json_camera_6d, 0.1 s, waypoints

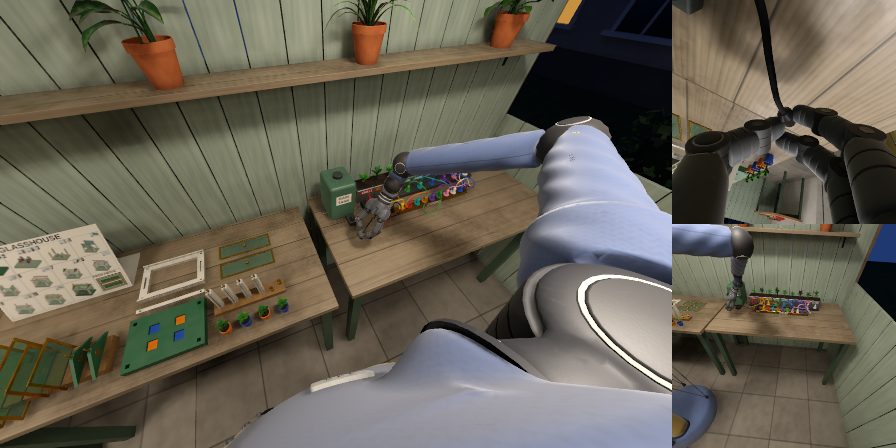R 119 44 1016, -44 78 44, 75 59 -31, 0, tips 0 -10 175, 15 17 178, -15 2 173. Base. Camera 1733, 0 -66 -75
{"arm": {"position": [0.119, 0.044, 1.016], "rotation": [0.499, -0.190, 0.845, 0.746, 0.590, -0.308], "gripper": 0.000, "thumb": [0.000, -0.010, 0.175], "index": [0.015, 0.017, 0.178], "middle": [-0.015, 0.002, 0.173]}, "base": [0.000, 0.000, 0.000]}

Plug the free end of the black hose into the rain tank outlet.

{"arm": {"position": [0.119, 0.028, 1.019], "rotation": [0.451, -0.388, 0.804, 0.780, 0.608, -0.144], "gripper": 0.000, "thumb": [0.000, 0.010, 0.163], "index": [0.015, -0.010, 0.165], "middle": [-0.015, -0.006, 0.169]}, "base": [0.000, 0.000, 0.000]}
